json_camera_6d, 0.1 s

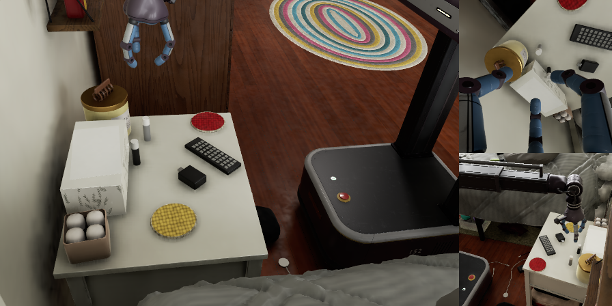R -191 -215 906, -18 77 62, 48 62 -62, 58, tips 0 -45 147, 29 17 147, -29 17 147. Camera 648, 5 -78 -63
{"arm": {"position": [-0.191, -0.215, 0.906], "rotation": [0.856, -0.187, 0.482, 0.484, 0.616, -0.622], "gripper": 0.058, "thumb": [0.000, -0.045, 0.147], "index": [0.029, 0.017, 0.147], "middle": [-0.029, 0.017, 0.147]}}

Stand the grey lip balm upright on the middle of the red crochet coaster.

{"arm": {"position": [-0.199, -0.218, 0.910], "rotation": [0.853, -0.185, 0.489, 0.488, 0.617, -0.617], "gripper": 0.044, "thumb": [0.000, -0.033, 0.147], "index": [0.024, 0.014, 0.147], "middle": [-0.024, 0.014, 0.147]}}
